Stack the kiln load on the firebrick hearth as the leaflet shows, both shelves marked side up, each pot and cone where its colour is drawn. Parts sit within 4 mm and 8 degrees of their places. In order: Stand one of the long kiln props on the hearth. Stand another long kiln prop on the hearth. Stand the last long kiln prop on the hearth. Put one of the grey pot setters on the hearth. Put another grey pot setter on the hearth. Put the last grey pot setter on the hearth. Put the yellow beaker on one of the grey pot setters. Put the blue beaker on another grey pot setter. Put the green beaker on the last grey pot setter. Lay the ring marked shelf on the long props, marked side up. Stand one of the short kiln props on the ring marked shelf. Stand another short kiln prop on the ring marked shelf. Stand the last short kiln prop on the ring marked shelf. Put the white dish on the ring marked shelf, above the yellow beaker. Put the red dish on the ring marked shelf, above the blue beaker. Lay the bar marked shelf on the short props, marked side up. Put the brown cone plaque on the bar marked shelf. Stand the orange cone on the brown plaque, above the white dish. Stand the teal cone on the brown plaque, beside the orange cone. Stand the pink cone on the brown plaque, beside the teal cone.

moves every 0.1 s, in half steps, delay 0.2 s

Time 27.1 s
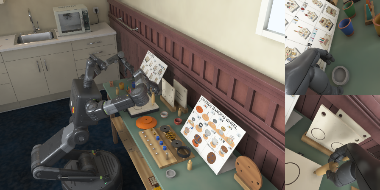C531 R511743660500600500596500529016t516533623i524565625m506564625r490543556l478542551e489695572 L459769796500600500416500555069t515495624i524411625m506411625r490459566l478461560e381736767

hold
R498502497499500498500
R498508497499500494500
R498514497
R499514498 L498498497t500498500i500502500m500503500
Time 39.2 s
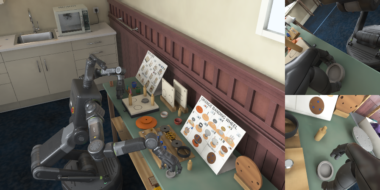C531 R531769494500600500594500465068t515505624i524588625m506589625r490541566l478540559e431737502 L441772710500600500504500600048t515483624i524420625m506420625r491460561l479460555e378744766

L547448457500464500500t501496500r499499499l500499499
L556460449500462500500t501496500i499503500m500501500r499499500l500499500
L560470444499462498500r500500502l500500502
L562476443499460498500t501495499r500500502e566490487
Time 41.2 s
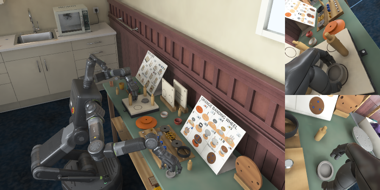C531 R531769494500600500594500465066t515506624i524587625m506588625r490541566l478540559e431737502 L470762683500600498444501583049t516484624i524420625m506420625r490458558l479459553e409742758

R497528502t500502500i500496500m500497500e498508501 L498506501t500492499i500505500m500503500
R497520502t500505500i500494500m500495500 L498502501t500497500i500502500m500501500r501500500l500500501
R498510501i500494500m500495500 Lt500501500i500499500m500499500r501500501
Rt500505500i500496500m500495500 L498500501t500502500m500499500
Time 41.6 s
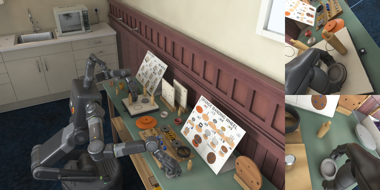C531 R531775494500600500594500465060t515509624i524584625m506585625r490541566l478540559e430738502 L470765683499600498444501583049t516484624i524420626m506420625r490458557l478458552e409743758

R498498501t499500500i500499500m500500501 Lt500502500i500498500m500498500
Rt501512499i499494500m500495499r500500499 Lt500502500i500497500m500497500
Rt502528494i499486498m500488497r500500497l501500498 Lt500507500i500494500m500494500r500500501l501501501
Rt504540488i498480496m499482494 Lm500496500r500502503l501502503
Rt503533492i498482497m499486497r500500497l501501497 Li500497500r500503504l500500503
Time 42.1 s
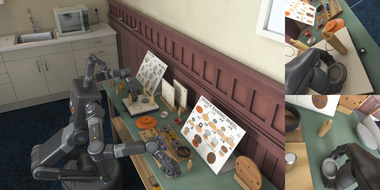C531 R531776494500600500594500465051t515514624i524580625m506581625r490541566l478540559e430738502 L471765683499600498444501583054t515487624i524418625m506418625r491458558l478459553e408743758

R498494501t502526494i498484498m500487498r500500497 L497494502m500499500r500502504l500500503
R498474501t501517497i499488499m500492499l501500498 L495480503r500501503l500500503
R498450504502498499500t501512498i500492499m500495499r500500497l500500498 L492462509502500499500l500500502
R495428512t500509499i500493499m500496499l500500498 L484456528502502499500r499500502l500500502
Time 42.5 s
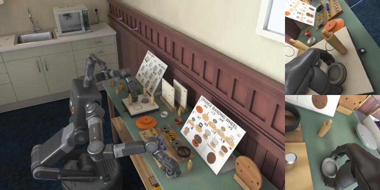C531 R531776494500600500594500465047t515517624i524579625m506578625r490541562l479540556e430738502 L470765683499600498444501583064t515493624i524413626m506414625r491460562l478460556e408743758

R493422520500498500500t500506499i499495499m500498499r500500497l500500498 L476462554503504501500t500498500i500502500m500502500r499499503l500501502
R490426531498496501500t500505500i499496500r500501498l500501498e518496503 L467472579500508500500t500495500r500499502
R487432542t501504500m500499500 L460478595500510500500t500486499i499506500m500506499r500499499l501500499
R482440557500494500500r499501501l500500501 L455486602500512500500t500497500i500501500m500502500r500500501l501500500
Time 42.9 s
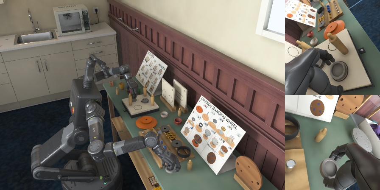C531 R530765496500600500594500466048t514515624i524579625m506579625r490541559l479540554e431737502 L468758688500600499445501583064t515493624i524413626m506413625r490460565l478460559e406740760

R479446570500492500500t501507499i500495499 L455488605500512500500t500503500m500499500r500500501
R475456584501490502500t501509499m500497499r500501500l500500501 L455492605501512502500m500498501r500500501
R472464595501490502500l500500499 L456494604501512502500m500499500e427484515
R469474606500490500500t500508499r500501498 L456496604502514499500
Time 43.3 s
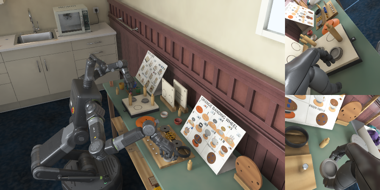C531 R527753506500600500595500469049t515514624i524579626m506579625r490541559l478541554e433736503 L460755707500600499451501587055t515487624i524416626m506417625r490460566l479461559e390738765

R467480610500490500500 L456498604502514499500
R465484615500488500500e514492504 L455500605502514499500
R464490613503488501500e522490506 L456504604501512502500
R464494613503488501500e525488506 L460508598501510502500
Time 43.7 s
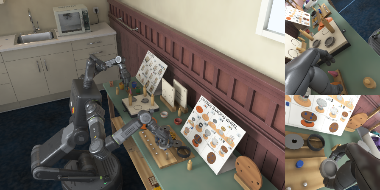C531 R522748526500600499597500476049t515515624i524579625m506579625r490542557l478541553e434735503 L452754728500600499459501591059t515490624i524415626m506416625r490460566l479461560e376736767

R464500613501488502500 L464514586500508500500
R465500615500488500500 L472518563502506499500
R463502614500488500500 L480520542
R463502614501488502500 L489514520
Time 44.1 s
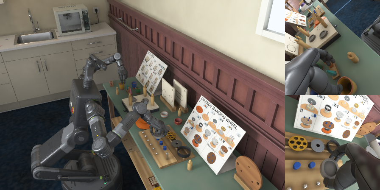C531 R515747548500600500599500484049t514515624i524579625m506579625r490542557l478541553e438733504 L444756747500600499466501594060t515490624i524415626m506416625r490460566l479461560e368734767

R464504613501488502500
R464506613501488502500
R463508612502488499500
R462508613502488499500e569446548
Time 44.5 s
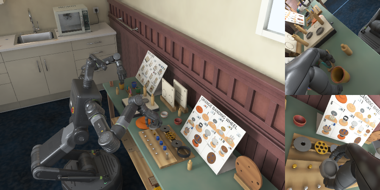C531 R508748571500600500600500492049t514515624i524579625m506579625r490542557l478541553e448725507 L442759753500600500467500594060t515490624i524415626m506416625r490460566l479461560e365734767

R462508613502488499500t501507500i499495500m501498500e575438561
R462508610500490500500e578436570
R464512609501490502500e579444584
R463512612501488502500e577446596 L500496500
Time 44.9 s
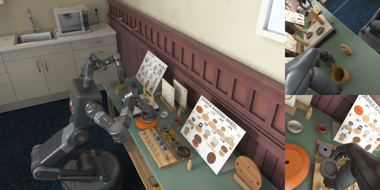C531 R501750594500600500600500500049t514515624i524579625m506579625r490542557l478541553e463715517 L442759753500600500467500594060t515490624i524415626m506416625r490460566l479461560e365733767

R463512612503488501500t501507499r500500501e570450605
R461514611500488500500m500498500
R463514612500488500500t501506499
R462514610500490500500l501500501
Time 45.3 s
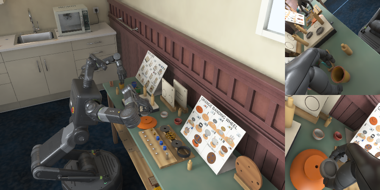C531 R494753616500600500600500507049t515515625i524579626m507579625r490542557l478541553e478704535 L442759753500600500467500594060t515490624i524415626m506416625r490460566l479461560e365734767

R464516609502492499500
R464518605502492499500r500499501e528482627
R467518594
R474518571
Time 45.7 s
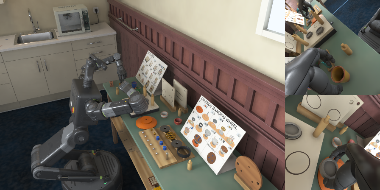C531 R487756638500600499599500514049t515514624i524579626m507579625r490542558l479541553e488698561 L442759753500600500467500594060t515490624i524415626m506416625r490460566l479461560e365734767

R482518548
R491510521
hold
R499498498
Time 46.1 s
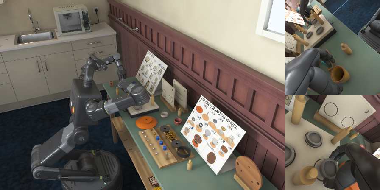C531 R482760654500600499599500516049t515514624i524579626m507579625r490542559l479541554e491697580 L442759753500600500467500594060t515490624i524415626m506416625r490460566l479461560e365734767

hold
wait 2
R500498496
R500500493 L499496494
hold
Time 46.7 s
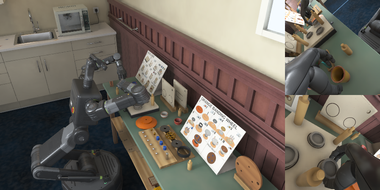C531 R481761655500600500599500516049t515514624i524579626m507579625r490541559l479541554e491697581 L442759753500600500467500594060t515490624i524415626m506416625r490460566l479461560e365734767

hold
hold
R499504498503500498500 L499498498
R498508497504498495500 L499500498t500498500i500502500m500502500
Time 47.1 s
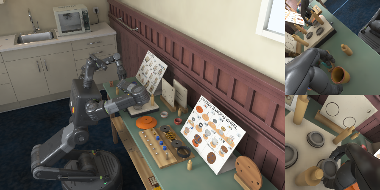C531 R482761655500600500599500516049t515514624i524579626m507579625r490541559l479541554e491697581 L442759752500600500467500594060t515490624i524415626m506416625r490460566l479461560e365734767

R500512496 L502512499t500493500i500503500m500503500
R500510496 L503524498498500501500t500498500i500502500m500502500
R499510498 L503532498i500501500
R499506498t500504500i500497500m500499500 L501532497t500498500i500502500m500502500
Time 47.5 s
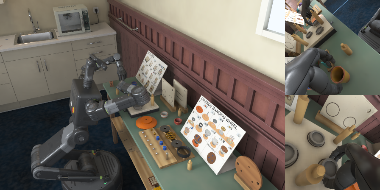C531 R482763654502600502598498517049t515514624i524579626m507579625r490541559l479541554e492698580 L442760753500600500467500594054t515487624i524417626m506418625r490460566l479461560e365734767

R499504498t500501500i500499500 L498522497t500496500i500505500m500505500
Rt500499500i500501500m500501500 L498512497i500505500
Rt500499500i500501500 Lt500496500i500505500m500505500
Rt500498500i500502500m500502500 L499500498t500496500i500502500m500502500
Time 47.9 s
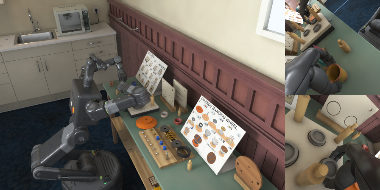C531 R482765654502600502598498517050t515514624i524579626m507579626r490541559l479541554e492699581 L442766752500600499467501594048t515484624i524421626m506421625r490460566l479461560e364735767

Rt500498500i500503500m500503500 Lt501482497i499509499m500508498r500500498l500500498
Rt500495500i500506500m500506500r500500501l500500501 Lt500498500i500502500m500501500r499500500l500501500
Rt500495500i500506500m500506500r500499503 Lt500487497i499508498m500508498r500500498l500500499
Rr500499505l500499502 Lt501477494i499514497m500513496r500500497l500500497
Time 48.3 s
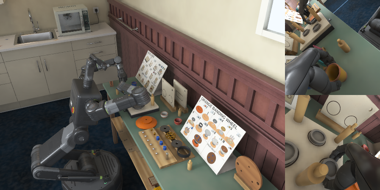C531 R482765654502600502598498517055t515511624i524582626m507582626r490541559l479541554e492699581 L442767752500600499467501594040t516480624i524425626m506424625r490460565l479461559e364735767

Rr500499505 Lt501479495i499511498m500511497l501500497
R499492498r500499503l500500502 L500490496t501484497i499509499m500508498r500500497l501499497
R501474495502502499500r500500502l500500502 L499470491502500499500t501489498i499506499m500506499r500500497l501499498
R514460487504502500500 L504452475t501492499i499505500m500504500l500499498
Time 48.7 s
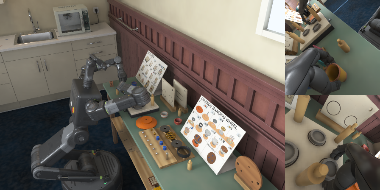C531 R482765654502600502598498517064t515507624i524587626m507587626r490540564l478540556e492699581 L442767752500600499467501594039t515480624i524426625m506426625r490460562l479461556e364735767

R537458472510500501500l500500502 L507444445502498499500t500494500i500503500r500500497l500500498
R564464456520498507500t500505500i500497500m500495500l501499502 L515448415t500496500m500503500r500499498l500499498
R589472441535494512500t500510500i500491500m500490500 L526454397500496500500t500496499i500502499m500502499l500499499e539500503
R604476437549490516500t500512500i500489500m500488500e460570320 L533462390500496500500t500497499r500499501l500500501e554502501
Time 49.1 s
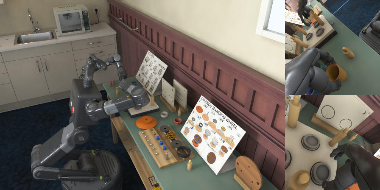C531 R486758652501600506599498517065t515507624i524587626m507587626r490540566l478540558e491698574 L443759746500600500466500594040t515481625i524426626m506425625r490460559l479460553e366735767

R614478441555490514500t500511500i500489500m500488500e444576333 L539468389500496500500i499501500m500501500r500499502l500501502e571506498
R615480447556490516500t500509500i500494500m500494500e441570370 L546474392500496500500r500500503l500501503e585508495
R618486457554490517500t500502500i500494500m500495500e450562411 L552478395500496500500t501492499i499503500m500503499r500500501l500500501e593506490
R622488466556490516500t500503500e468548449 L555482396500496500500t501491499i500504499m500504499r499500499l500499499
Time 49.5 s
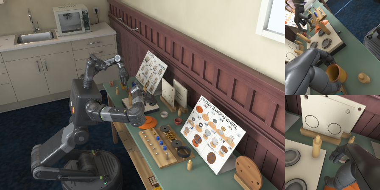C531 R507753641490593536597502523039t515520624i524575626m507573626r490540566l479539559e484710542 L450752724500600501464499593042t515482624i524425625m506425625r490459560l479460554e376735767

R621488478555490514500t501505499i499495499m499495499e487540478 L558482397499496498500t501493499r500499498
R618490489553492515500t501500500i500499500m500499500e512546509 L560486396499496498500t500495499r500499498
R614490505550492515500t500501500m500501500e528552532 L561488398499496498500t500495500i500503500
R604494520546494512500t500499500i500501500m500502500e540558553 L561490398500496500500
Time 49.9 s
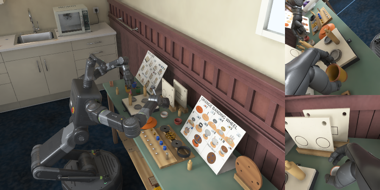C531 R530751636477572565595503531029t515525624i524569625m506568625r490540566l479539559e477720529 L462748704500600501461499592040t516481624i524426625m506425625r490458559l478459554e395736764

R590496535540494509500e544558567 L559490399499494498500
R568500546530496508500e542552573 L553492397t500495500i499502500m500502500r500500501
R544502551519496505500e537532567 L550494395499496498500t500496500i499501500r500501501l501501501
R521500543510498501500e523518547 L541494392499496498500t500497500m500501500r500501502
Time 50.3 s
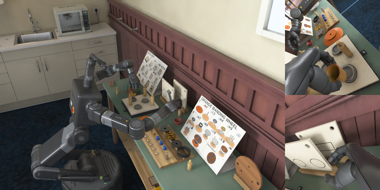C531 R550749641468548582593502536030t515524624i524570625m506570625r490540566l479539559e484730538 L474747683500600501458499591041t516482625i524426626m506426625r490458559l478459554e415734755

R505500525 L526498394499494498500r500501502l501501502
L512502405t500498499r500500502
L503510429r500500502l500500502
L498512457499498498500r500500502
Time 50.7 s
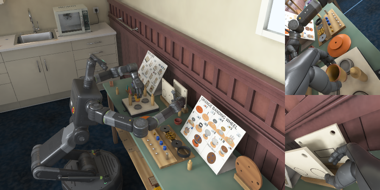C531 R555750648466542584593501537031t515524624i524570625m506570625r490540566l479539559e488735547 L482747662500600501456499590042t516482625i524425626m506425626r490459561l479460555e431731743

L496508481i500501500l500500502
hold
Lt500496500
hold
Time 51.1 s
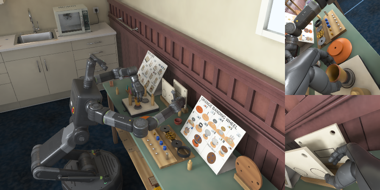C531 R555750648466542584593501537031t515524624i524570625m506570625r490540566l479539559e488735547 L482749654500600501455499589042t516482624i524425626m506425626r490459563l479460557e436731737

Lt500497500l500500499
hold
R497496502 L498498504
R495496503 Lt500498499
L498498504t500498500l500500501
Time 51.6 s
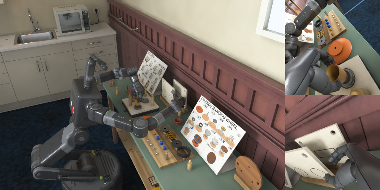C531 R555750648466542584593501537031t515524624i524570625m506570625r490540566l479539559e488735547 L482749654500600500455500589042t516482625i524425626m506425626r490459563l479460557e436731737

Lr500500501
Lt500497500
hold
Lt500498499
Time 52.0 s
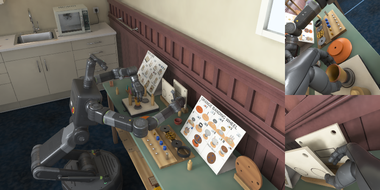C531 R554750648466542584593501537031t515524624i524570625m506570625r490540566l479539559e488735547 L482749655500600500455500589042t516483625i524425626m506425626r490459564l478460558e436732738

L496504500t500498500
L495512499497500499500
L495516499t500497500
L496516500
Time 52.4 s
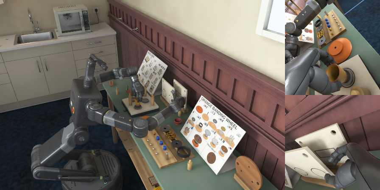C531 R554750648466542584593501537031t515524624i524570625m506570625r490540566l479539559e488735547 L482749655500600500455500589042t516482624i524425626m506425626r490459564l478460558e436732738

L497512502
L498510501t500498500
L498504501t500499500i500501500m500501500
L497502499t500501500i500499500m500499500
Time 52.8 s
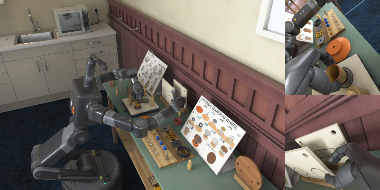C531 R554750648466542584593501537031t515524624i524570625m506570625r490540566l479539559e488735547 L482753654500600499455501589042t516482625i524425626m506425626r490459564l478460558e435735739

Lt500501500
Lt500502500i500498500m500498500
Lt500503500i500497500m500497500
Lt500505500i500494500m500495500
Lt500505500i500493500m500494500r500500501l500500501
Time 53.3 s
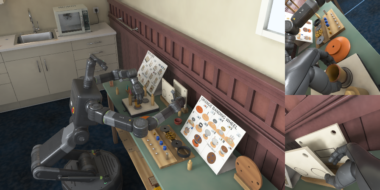C531 R554750648466542584593501537031t515524624i524570625m506570625r490540566l479539559e488735547 L482754654500600499455501589044t515484625i524424626m506424626r490459564l478460558e435735739

Li500496500
Lr500501501
L497484502r500501501
L496464505499500498500
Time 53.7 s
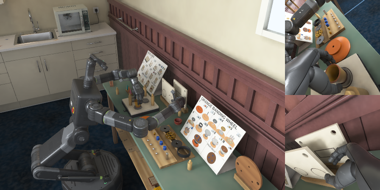C531 R554750648466542584593501537031t515524624i524570625m506570625r490540566l479539559e488735547 L482754654500600499455501589056t515489625i524417626m506418626r490459565l478460559e435735739

L494454517
L493460539501498497500t500501500i500498500m500499500
L491474568500494500500t500502500m500498500e463488540
L489484597500488500500
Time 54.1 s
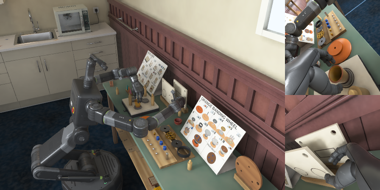C531 R554750648466542584593501537031t515524624i524570625m506570625r490540566l479539559e488735547 L481749655501600499455501589057t515489625i524417626m506417626r490460566l478460559e435733739

L486494615501484502500
L484502620501482502500l501501501
L484504620500480500500
L486506619500480500500
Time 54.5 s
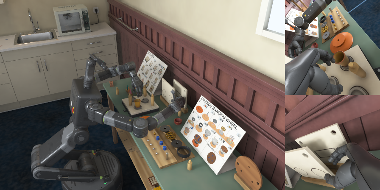C531 R554750648466542584593501537031t515524624i524570625m506570625r490540566l479539559e488735547 L480745672501600499449501586060t515491625i524416626m506415626r490460566l478460559e425732749

L486508619501480502500e420504545
L485510617501480502500
L486510619501480502500
R498496501 L485512617500480500500
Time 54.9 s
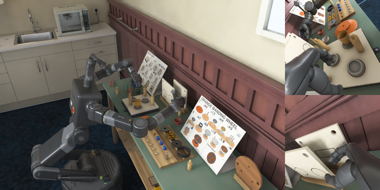C531 R554750648466542584593501537031t515524624i524570625m506570625r490540566l479539559e488735547 L477747696501600499438501578060t515491625i524416626m506415626r490460566l479461560e409734759

L487514616502480499500
L487514616502480499500
L487516616501480502500
L485518617501480502500e448496510
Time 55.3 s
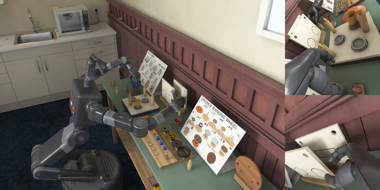C531 R554749648466542584593501537031t515524624i524570625m506570625r490540566l479539559e488735547 L475750719501600499427501569060t515491625i524416626m506415626r490460566l479461560e394735765

L487522612501482502500
L489524604502486499500
L492526581502490499500
L492526558
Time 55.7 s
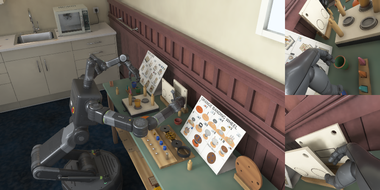C531 R554749649466542584593501537031t515524624i524570625m506570625r490540566l479539559e488735547 L472753743500600500419500558060t515491625i524416626m506415626r490460566l479461560e383735767

L494518529
L497506511
L498498501
hold
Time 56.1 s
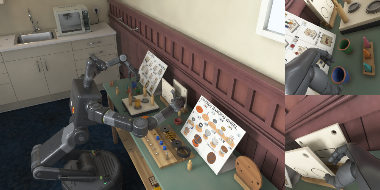C531 R554749649466542584593501537031t515524624i524570625m506570625r490540566l479539559e488735547 L471759755501600500416501555060t515491625i524416626m506415626r490460566l479461560e379736767

hold
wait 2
L500498496
hold
hold
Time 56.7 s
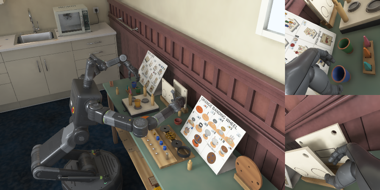C531 R554749649466542584593501537031t515524624i524570625m506570625r490540566l479539559e488735547 L471759756501600500416500555060t515491625i524416626m506415626r490460566l479461560e379736767

hold
L501510497498500501500t500497500i500502500m500503500
L501524497t500490499i500504499m500505499r500500499l500499499
L501532497t500499500i500501500m500502500r499500500l500499500
L499530498t500494499i500503499m500505499l500500499
